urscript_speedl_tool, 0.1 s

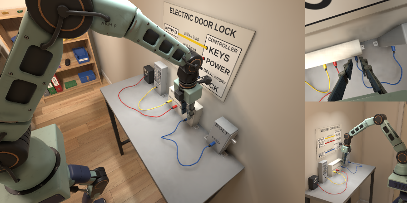R 156 517 470, 15 98 10, 53 0 -85, 28. Base. Camera 615, 0 69 72, 100 0 0

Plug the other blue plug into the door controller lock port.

speedl(in_tool([-0.026, -0.001, -0.215, 0.00, 0.00, 0.00]), a=5)
rq_move(203)
set_base([0.000, 0.000, 0.00])
